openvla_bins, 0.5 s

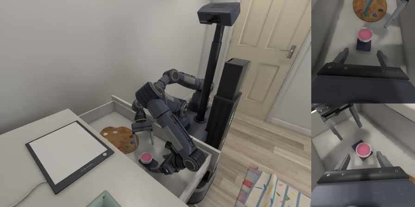R -60 223 833, 19 95 -26, -96 12 -25, 82. L 19 295 753, -58 35 73, 62 -40 68, 88. Camera 710, 3 -85 -52

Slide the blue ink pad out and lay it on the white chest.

133 167 122 128 128 128 190 107 143 160 128 135 133 204
